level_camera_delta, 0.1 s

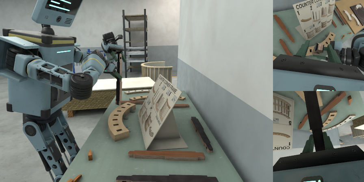R -125 230 1152, 57 68 45, -68 8 73, 29. L -109 116 1168, 41 68 -60, -73 -15 -66, 56. Base. Camera 471, -1 27 96, 100 2 0

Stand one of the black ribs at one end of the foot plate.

R500500500500500500472 L500500500500499500460 B500500500
